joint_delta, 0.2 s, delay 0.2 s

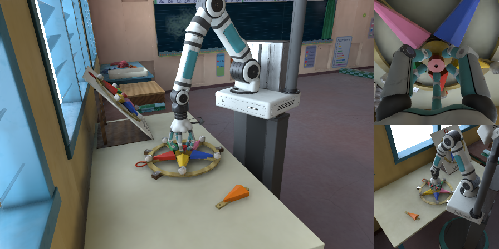R joints 13 28 133 0 19 -19, 419 -81 66, 0 0 -100, 99 10 0, 46, tips 0 -31 146, 30 -10 146, 18 25 146, -18 26 146, -30 -10 146. Torso joints 705. Base. Camera 1074 771 610, -58 -72 -37, -76 64 -5

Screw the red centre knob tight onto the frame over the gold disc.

R499499500494502026499t500500500i500500500m500500500r500500500l500500500 B500500500
